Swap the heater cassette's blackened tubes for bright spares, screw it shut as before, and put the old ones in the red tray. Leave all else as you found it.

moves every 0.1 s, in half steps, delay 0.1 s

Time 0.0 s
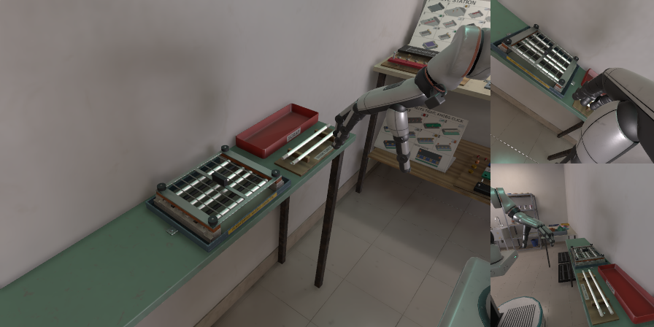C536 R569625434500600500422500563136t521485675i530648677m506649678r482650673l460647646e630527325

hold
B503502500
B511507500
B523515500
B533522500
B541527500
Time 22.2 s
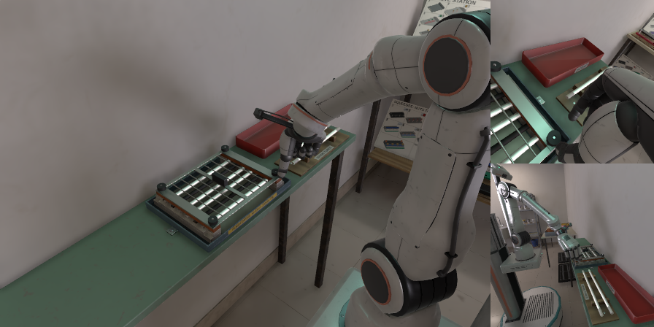C536 R525659471480598506529500596024t520535676i522598678m509562606r486557594l470556585e563540354

R448500506t502499500
R461500542
R490502536
R519500507
R538498490
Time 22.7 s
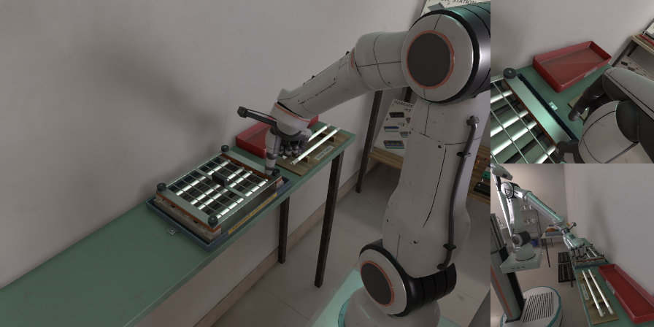C536 R516659474480598506528500596025t523534677i522598678m509562606r486557594l470556585e560540360

R546498485
R545498487t493504499
R536500486t491509499
R496500479t494509499
R457500475
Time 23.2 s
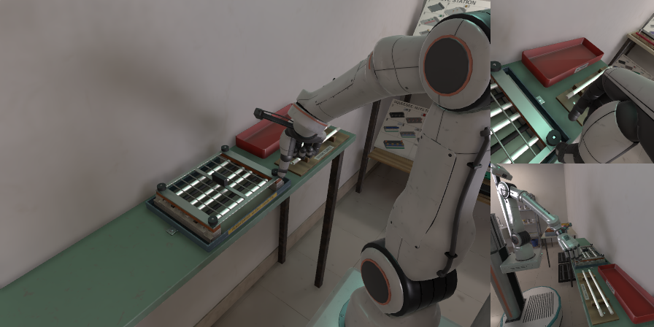C536 R525659470480598506529500596024t520535677i522598678m509562606r486557594l470556585e563540354

R446500505t501499500
R461500539
R491502534t503498500
R520500509
R537496492
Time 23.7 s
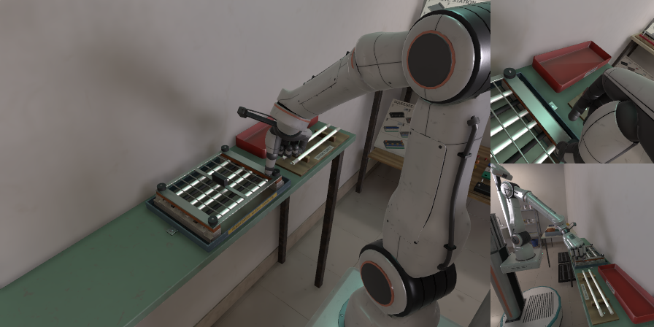C536 R516659474480598506528500596025t523534677i522598678m509562606r486557594l470556585e560540359

R545498487
R545498487t493505499
R533500487t491509499
R496500479t493510499
R457500475t498504500
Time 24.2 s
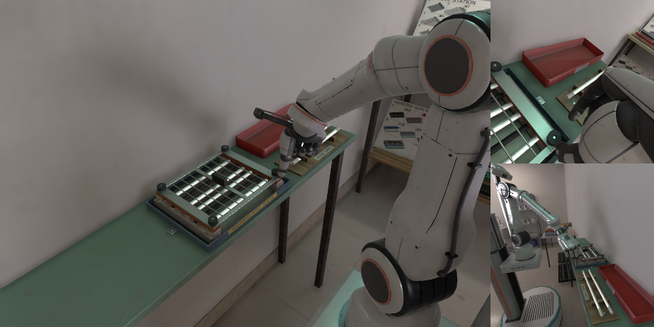C536 R524659470480598506529500596024t520535676i522598678m509562606r486557594l470556585e563540354

R448500506t502499500
R461500539
R493502535
R520500509t501499500
R538498490
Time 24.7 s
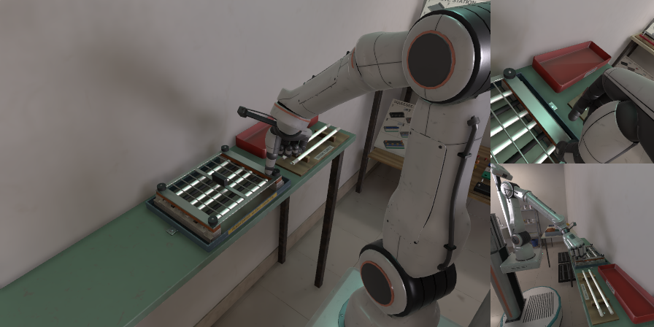C536 R516659474480598506528500596025t523534677i522598678m509562606r486557594l470556585e560540359

R546498485
R545498487t493504499
R533500487t491508499
R494502478t494509499
R458500473t498504499
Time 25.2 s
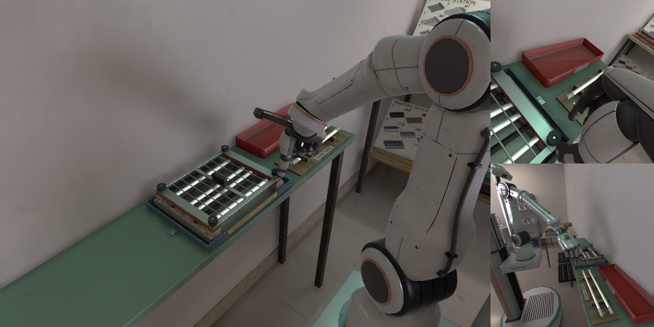C536 R525659470480598506529500596024t520534677i522598678m509562606r486557594l470556585e563540354

R448498506t502500500
R462500541
R490502536
R520500509t501499500
R537496492
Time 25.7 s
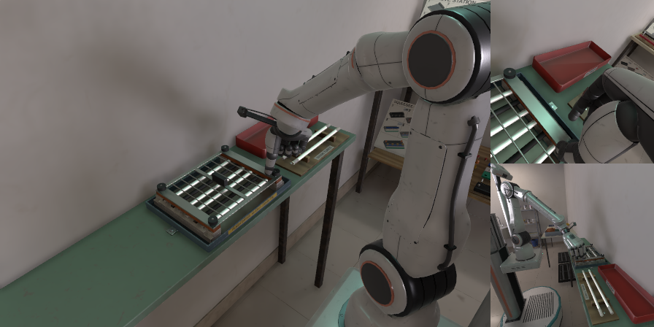C536 R516659474480598506528500596025t523534677i522598678m509562606r486557594l470556585e560540359

R546498485
R545498487t493504499
R533500487t492508499
R493500480t496508499
R460500470t499502500
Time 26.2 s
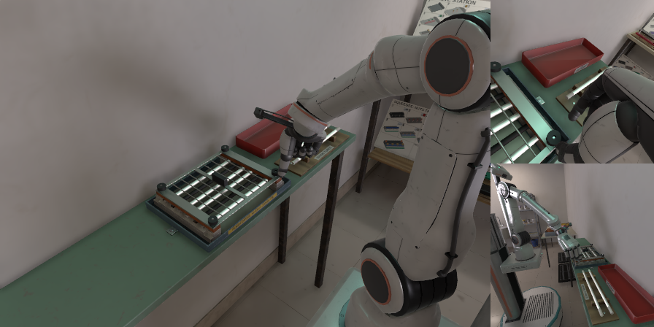C536 R525659470480598506529500596024t520535676i522598678m509562606r486557594l470556585e563540354

R462498478t502499500
hold
hold
hold
R501500498
